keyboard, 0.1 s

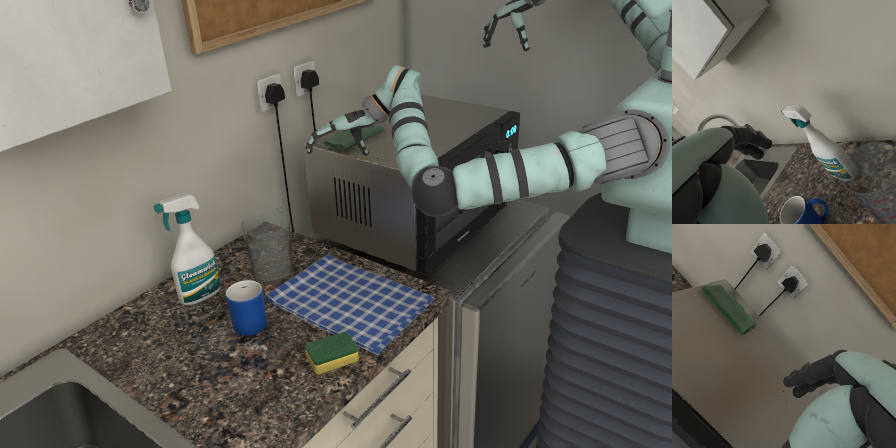R 371 389 1491, 0 100 0, -77 0 64, 81, tips 13 -10 103, 18 89 104, 3 90 105. L -38 544 1279, -30 95 8, 92 27 28, 81, tips 13 27 93, 18 -105 94, 3 -106 95. Camera 871, -4 49 87, 100 7 0

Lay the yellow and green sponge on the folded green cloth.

L> a1 f7 s21 i2 q1 l1
